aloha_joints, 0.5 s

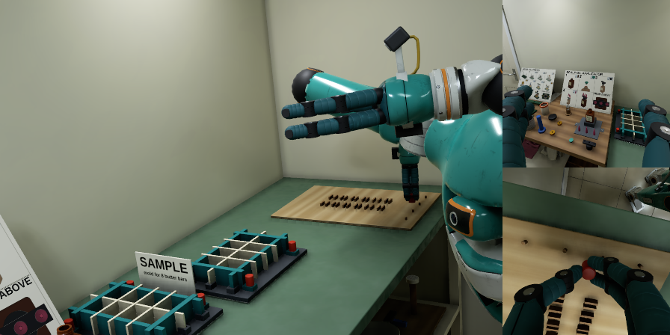R joints 118 85 109 122 84 69 -55, -68 -553 851, -1 0 -100, 56 83 -1, 5, tips 0 -12 144, 12 10 146, -12 11 146. L joints 73 76 2 133 -119 64 -50, 512 169 1260, 86 -50 -7, -51 -86 -8, 126, tips 0 75 145, 12 -74 147, -12 -74 147. Torso joints 402. Base. Camera 789 851 1394, -27 -93 -25, -94 31 -11
[1.276, 1.324, 0.033, 2.330, -2.071, 1.109, -0.879, 1.00, 0.000, 0.075, 0.145, 0.012, -0.074, 0.147, -0.012, -0.074, 0.147, 2.054, 1.485, 1.895, 2.135, 1.474, 1.205, -0.958, 0.04, 0.000, -0.012, 0.144, 0.012, 0.010, 0.146, -0.012, 0.011, 0.146, 0.402, 0.000, 0.000, 0.000]

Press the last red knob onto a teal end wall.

[1.276, 1.324, 0.035, 2.330, -2.070, 1.109, -0.879, 1.00, 0.000, 0.075, 0.145, 0.012, -0.074, 0.147, -0.012, -0.074, 0.147, 2.068, 1.167, 1.770, 2.226, 1.412, 1.370, -0.631, 0.00, 0.000, 0.011, 0.132, 0.012, -0.007, 0.137, -0.012, -0.006, 0.138, 0.402, 0.000, 0.000, 0.000]
